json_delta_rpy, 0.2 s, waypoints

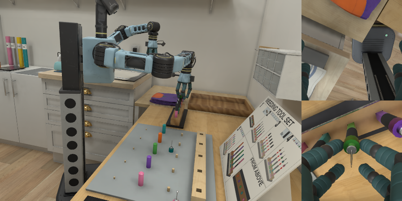R 512 -141 144, 0 0 -100, 73 68 0, 18, tips 19 -17 131, 19 17 131, -19 17 131, -19 -18 131. L 393 225 299, 0 0 -100, 0 -100 0, 112, tips 19 66 131, 19 -66 131, -19 -66 131, -19 66 131. Base. Camera 66 -1250 466, 22 93 -29, 98 -21 6

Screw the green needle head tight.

{"right": {"position": {"x": 0.0, "y": -0.1, "z": 0.5}, "rotation": {"roll": 0.0, "pitch": 0.1, "yaw": 1.5}, "grip": 0.01, "thumb": {"thumb_x": 0.0, "thumb_y": 2.5, "thumb_z": 0.0}, "index": {"index_x": 0.0, "index_y": -3.9, "index_z": -0.5}, "middle": {"middle_x": 0.0, "middle_y": -3.9, "middle_z": -0.5}, "ring": {"ring_x": 0.0, "ring_y": 3.9, "ring_z": -0.5}}, "left": {"position": {"x": -0.2, "y": -0.1, "z": -0.1}, "rotation": {"roll": 0.1, "pitch": 0.0, "yaw": 0.0}}, "base": {"forward": -0.1, "left": 0.1, "turn_left": 0.0}}
